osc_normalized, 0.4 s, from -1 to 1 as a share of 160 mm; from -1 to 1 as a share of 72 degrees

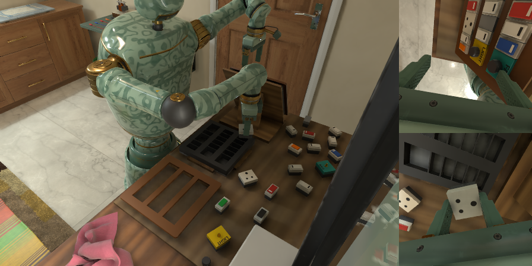R 491 33 129, 0 0 -100, -54 84 0, 45. L 363 286 250, 0 0 -100, 0 -100 0, 110. Base. Camera 814 -682 740, -46 62 -64, 80 60 -1

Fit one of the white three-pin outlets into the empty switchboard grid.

[-0.343, 0.034, -0.002, 0.001, -0.004, -0.626, 0.36, 0.000, 0.000, 0.000, 0.000, 0.000, 0.000, -1.00, 0.000, 0.000, 0.000]
